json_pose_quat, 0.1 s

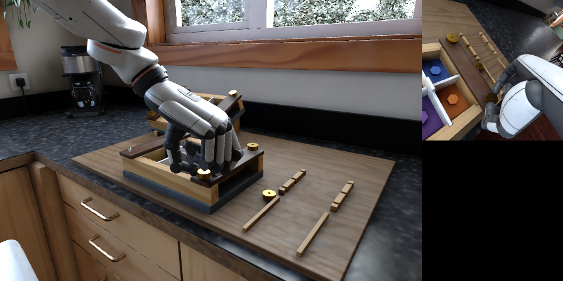R 475 -14 88, 0 0 -100, 57 -82 0, 9, tips 24 45 155, 25 90 157, 9 61 105, -14 57 94, -30 55 85. Base. Camera 147 -382 334, 65 68 -33, 71 -70 -3
{"arm": {"position": [0.475, -0.014, 0.088], "rotation": [0.001, -0.955, -0.297, 0.002], "gripper": 0.009, "thumb": [0.024, 0.045, 0.155], "index": [0.025, 0.090, 0.157], "middle": [0.009, 0.061, 0.105], "ring": [-0.014, 0.057, 0.094], "little": [-0.030, 0.055, 0.085]}, "base": [0.000, 0.000, 0.000]}

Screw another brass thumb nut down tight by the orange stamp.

{"arm": {"rotation": [0.001, -0.972, -0.235, -0.002], "gripper": 0.006, "thumb": [0.025, 0.050, 0.152], "index": [0.026, 0.082, 0.153], "middle": [0.009, 0.062, 0.104], "ring": [-0.014, 0.057, 0.092], "little": [-0.030, 0.056, 0.083]}}
